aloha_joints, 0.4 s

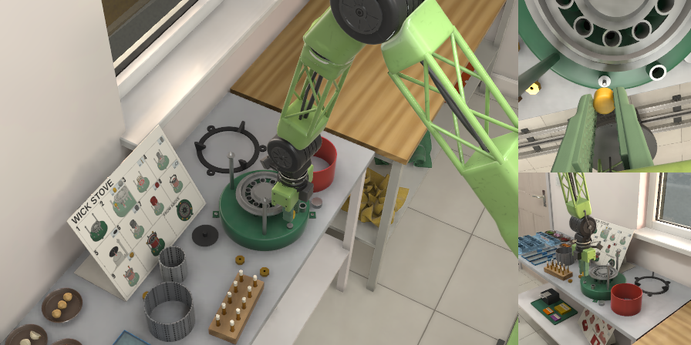R joints 7 45 123 -1 13 -6, 717 -80 86, -1 0 -100, 0 -100 0, 19. Torso joints 609. Base. Camera 246 867 1445, 33 -57 -75, -86 -51 0
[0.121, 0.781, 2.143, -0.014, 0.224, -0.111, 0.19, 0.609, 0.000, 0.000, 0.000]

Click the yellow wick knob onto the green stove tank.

[0.122, 0.812, 2.147, 0.012, 0.182, -0.138, 0.10, 0.609, 0.000, 0.000, 0.000]
